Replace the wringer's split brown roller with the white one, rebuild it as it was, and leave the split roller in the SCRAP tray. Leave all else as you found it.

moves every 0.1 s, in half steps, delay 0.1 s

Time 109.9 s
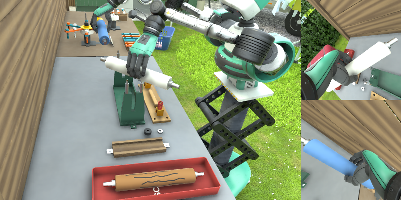C534 R448601554501600501402501478041t514517624i522572625m504573625r487574622l472571609e543565605 L497599447501600502557498582042t516483624i521426625m504426626r488426622l473430609e582559418

Rt501531492 L481494614500554502500e475494532
L479496614500554502500t500462488e472498535
L479494612500554502500e470500539
L480496610500554502500t500464489i500520495e472504537
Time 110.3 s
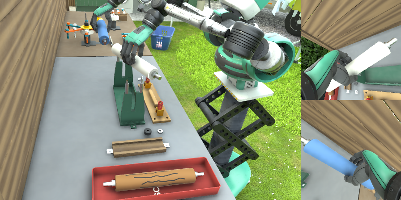C534 R448600554501600501402501478041t515517624i522572625m504573625r487573622l472571609e543565605 L492599471501600500585499553042t515483624i520426626m504426626r488426622l472430609e577557424

L480508606500550502500t499465489i500519495m501511496e470510539
L485530593500544502500t499466490i500518496m501511497r500505499e471518533
L490560557502528502500t499467491m501510497e479526514
L498582520m500510497e486530499
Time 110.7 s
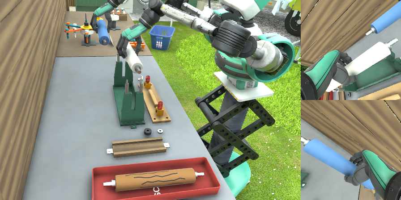C534 R448601555501600501402501478041t515517624i522572625m504573625r487573622l472571609e543565605 L487603491500600499598500522042t515483624i521426626m504426626r488426622l473430609e570560432

L502578498502500500500i500517496
Rt501532491 L503556495t499467491
L502522498
hold
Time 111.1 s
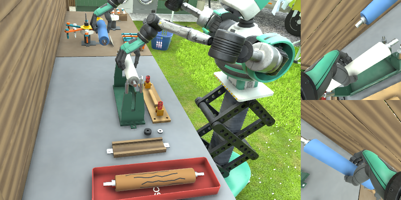C534 R448601554501600501402501478041t515517624i522572625m504573625r487573622l472571609e543565605 L487618492500600500598500520042t515483625i521427626m504426626r488426622l473430609e568565432

L504494501
Rt501533491i499483495
hold
hold
L504498499
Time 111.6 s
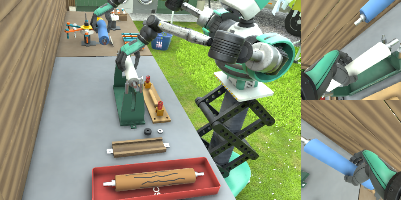C534 R448600555501600501402501478041t515517624i521572625m504573625r487573622l472571609e543565605 L487619492500600500598500520042t515483625i521427626m504426626r488426622l473430609e568566432

Rt502534490i500482495 L504504499498500500500
L502510498498502500500
L502512498498502500500
L502520498
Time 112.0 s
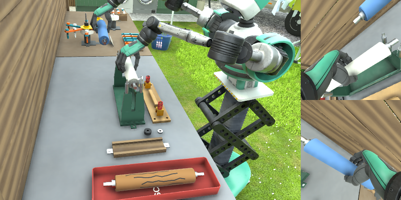C534 R448601555501600501402501478041t515517624i522572625m504573625r487573622l472571609e543565605 L487620492500600499598500520042t515483625i521427626m504426626r488426622l473430609e568567432

L504530499
L504540501
L504546501e493516503
L504562501e494522501
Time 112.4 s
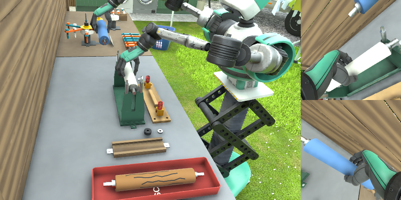C534 R448601555501600501402501478041t515517624i522572625m504573625r487573622l472571609e543565605 L487627492501600499598499520042t515483625i521427626m504426626r488426622l473430609e567570431

L502572498e491526504
L502568498t501467490l500501500
L502552498
L504536501
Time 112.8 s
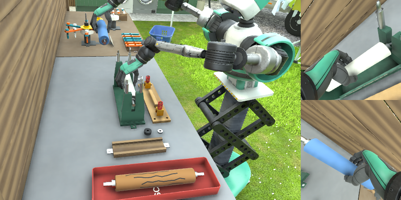C534 R448600555501600501402501478041t515517624i522572625m504573625r487573622l472571609e543565605 L487642492501600499598499519042t515484625i521427626m504426626r488426622l473430609e565575432

L504528501t500474494i499513497m500508498r500504499
L502514500t500491499i500504499m500503499r500501500
Lt500501500i500499500m500499500r500499500l500499500
Lt500501500m500498500r500498500l500498500
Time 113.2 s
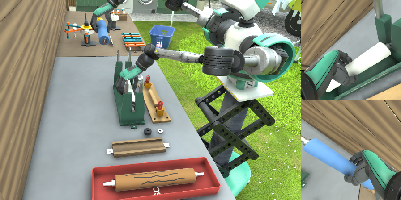C534 R448600555501600501402501478041t515517624i522572625m504573625r487573622l472571609e543565605 L487649492500600499598500519042t515484624i521427626m504426626r487426622l472430610e564579432

Lt500501500i500498500m500498500r500498500l500497500
Lt500502500i500498500m500498500r500497500l500497500
Lt500505500i500494500m500495500r500495500l500493500
Lt500508500i500490500m500490500r500490500l500485500
